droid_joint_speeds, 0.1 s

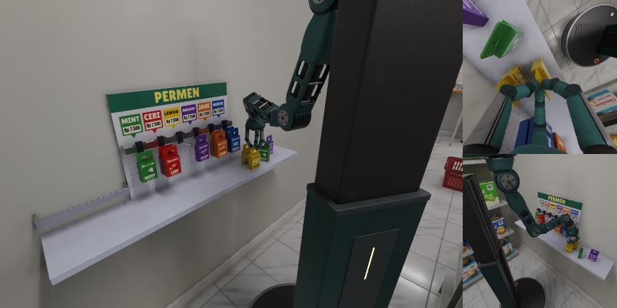R joints -14 14 86 -28 -71 -134, 510 56 116, 0 -1 -100, -87 50 0, 2, tips 0 -8 152, 10 6 153, -7 4 152. Torso joints 843. Base. Camera -480 385 508, 90 -19 -38, -22 -98 -3

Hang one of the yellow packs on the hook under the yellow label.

[0.00, 0.00, 0.00, 0.00, 0.00, 0.00, 1.00, 0.000, 0.000, 0.000, 0.000, 0.000, 0.000, 0.000, 0.000, 0.000, 0.000, 0.000, 0.000, 0.00]
